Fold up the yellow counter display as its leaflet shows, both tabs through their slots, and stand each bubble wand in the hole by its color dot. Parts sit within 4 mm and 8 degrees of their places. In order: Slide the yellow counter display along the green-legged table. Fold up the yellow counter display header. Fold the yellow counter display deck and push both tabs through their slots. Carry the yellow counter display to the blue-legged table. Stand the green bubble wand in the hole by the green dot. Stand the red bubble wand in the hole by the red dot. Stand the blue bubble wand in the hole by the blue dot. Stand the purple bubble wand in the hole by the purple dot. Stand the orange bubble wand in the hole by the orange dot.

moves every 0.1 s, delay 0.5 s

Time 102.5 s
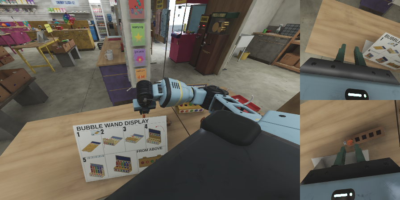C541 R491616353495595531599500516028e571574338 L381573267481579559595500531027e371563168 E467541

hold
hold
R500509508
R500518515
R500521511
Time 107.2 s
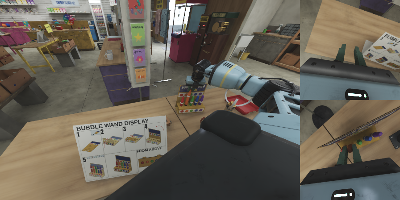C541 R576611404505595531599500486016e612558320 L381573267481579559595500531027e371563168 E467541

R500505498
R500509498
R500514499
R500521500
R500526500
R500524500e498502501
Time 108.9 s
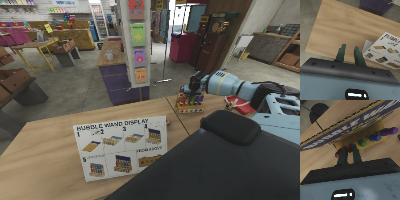C541 R576628404505595532599500486016e611561321 L381573267481579559595500531027e371563169 E467541

hold
R500500500
hold
hold
R500495499
R500488497500500500508
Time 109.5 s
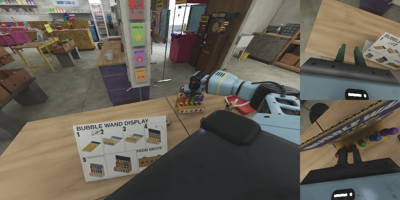C541 R576628404505595531599500486022e611561321 L381573267481579559595500531027e371563168 E467541

R498479490
R494471481500500500517
R488469472
R484473465500500500515
R483478465
R484481468500500500504
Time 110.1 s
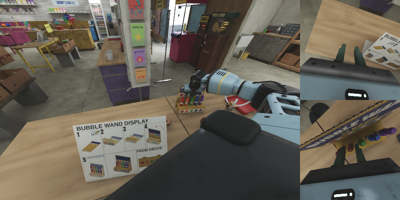C541 R576625403505595531599500486036e612560320 L381573267481579559595500531027e371563168 E467541

R488486476
R493490485
R496495493
hold
hold
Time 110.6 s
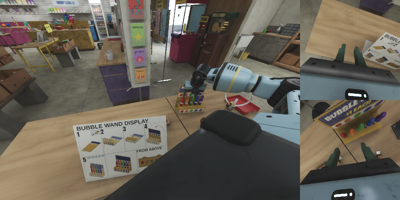C541 R570611389505595532599500486065e619552314 L381573267481579559595500531027e371563168 E467541

hold
hold
hold
hold
hold
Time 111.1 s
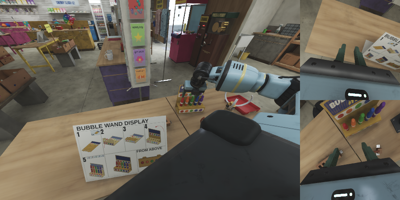C541 R565606380505595532599500486069e620550312 L381573267481579559595500531027e371563168 E467541

hold
hold
hold
hold
hold
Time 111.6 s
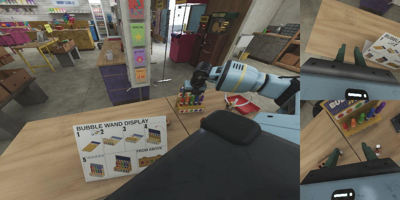C541 R565606380505595532599500486069e620550312 L381573267481579559595500531027e371563168 E467541

hold
hold
hold
hold
hold
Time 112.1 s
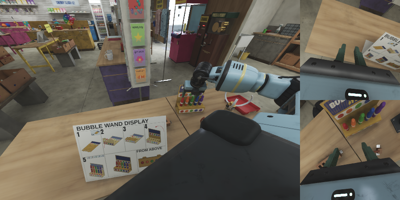C541 R565606380505595532599500486069e620550312 L381573267481579559595500531027e371563168 E467541

done
